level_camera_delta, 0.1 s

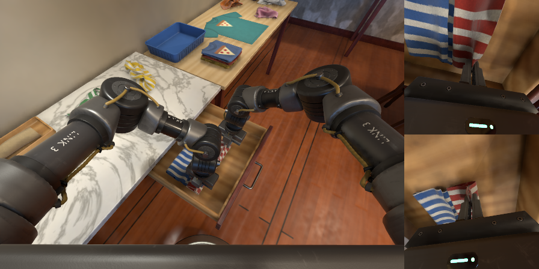R 114 708 452, -7 100 4, 83 8 -55, 4. L -7 708 269, -6 100 4, 84 8 -54, 5. Base. Head 0 54. Camera 1463, 0 81 58, 100 0 0

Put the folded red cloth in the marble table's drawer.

R512510492500499499501 L511510492500500499499 B500500500 E501500
